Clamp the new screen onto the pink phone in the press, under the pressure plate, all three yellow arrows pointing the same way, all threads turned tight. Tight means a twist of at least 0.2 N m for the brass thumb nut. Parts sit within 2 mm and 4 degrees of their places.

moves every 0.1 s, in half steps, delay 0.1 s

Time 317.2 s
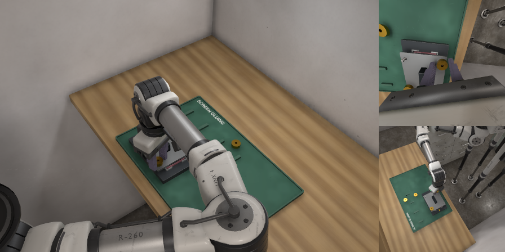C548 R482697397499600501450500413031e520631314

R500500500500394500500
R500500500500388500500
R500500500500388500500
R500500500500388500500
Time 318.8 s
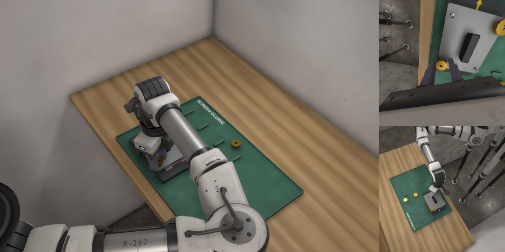C548 R482697397500600500539500592031e520639314

R500498500500388500500
R500500500500388500500e499506504
R499500501500388500500
R500500500500390500500
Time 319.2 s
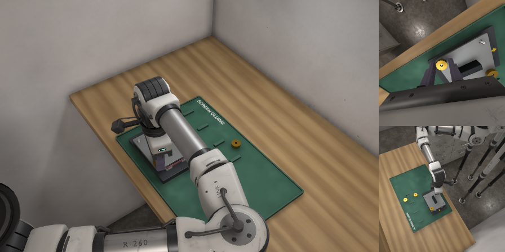C548 R482697397500600501458499591031e520640314

R500500500500390500500
R499500499500398500500e500508500
R500500500500412500487
R500500500500446500500
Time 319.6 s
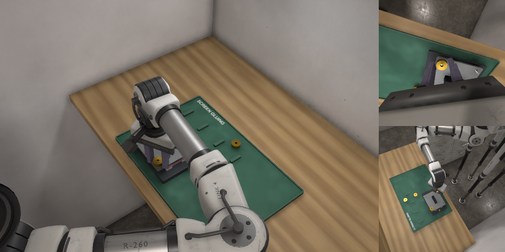C548 R482697397500600501406499533031e520641314

R500500500500478500500
hold
hold
hold
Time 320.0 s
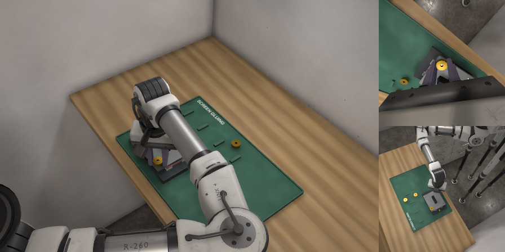C548 R482697397500600501400499508024e520641314

hold
R500500500500536500500
R500500500500574500500
R500500500500596500500
R500500500500606500500e499502504
